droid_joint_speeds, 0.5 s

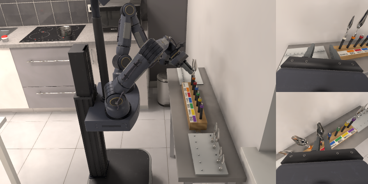R joints -12 39 48 100 -87 92 111, 492 -39 210, 66 -38 -64, -49 -87 0, 13. L joints 33 10 13 147 -35 -52 172, 444 224 143, 95 -24 -22, -25 -97 0, 50. Torso joints 518. Base. Camera 288 -1411 916, -7 85 -52, 100 5 -5

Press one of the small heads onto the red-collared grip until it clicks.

[0.01, 0.03, 0.02, 0.00, -0.02, 0.02, 0.03, 1.00, 0.00, 0.01, 0.00, 0.00, 0.00, -0.01, -0.01, 0.54, 0.002, 0.000, 0.000, 0.000]
